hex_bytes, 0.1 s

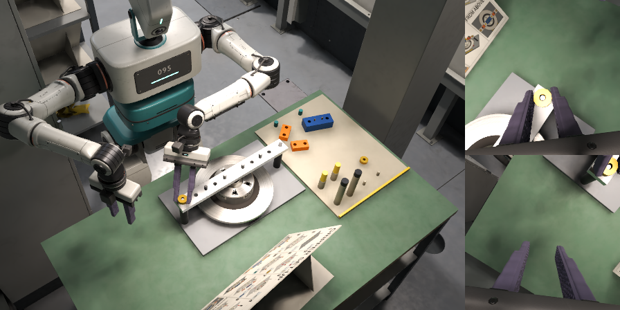R -266 1201 707, 0 100 0, 90 0 -44, 44. L -108 1260 805, -10 86 -50, -98 0 19, 28. Base. Camera 1414, 3 79 61, 100 -3 0

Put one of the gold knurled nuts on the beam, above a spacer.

800800800800800800A8D800800800800800800A92800800800
